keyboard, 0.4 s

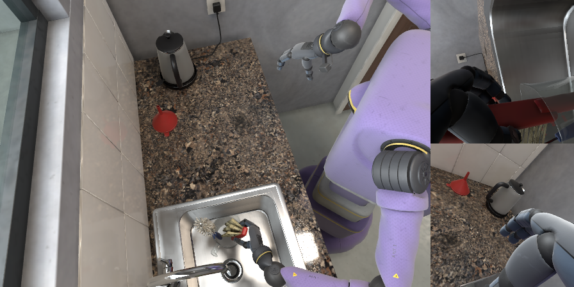R 207 719 606, 0 100 0, -83 0 55, 83, tips 17 -11 104, 26 92 107, 7 92 107. L 9 1032 148, -80 55 25, -27 5 -96, 28, tips 17 -16 106, 26 -60 106, 7 -60 106. Camera 1971, -7 90 44, 100 7 0

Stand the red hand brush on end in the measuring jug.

L> d1 f2 x15
